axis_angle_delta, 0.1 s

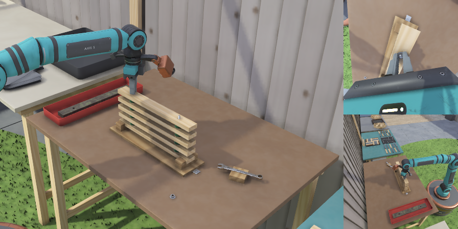R 694 -253 208, 0 1 -100, 93 36 0, 12. Camera -587 -1222 1052, 73 45 -51, 54 -84 3

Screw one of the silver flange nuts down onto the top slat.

position: 0.1 0.0 0.0; rotation: 0.00 0.02 -1.00 34.0; gripper: 0.7
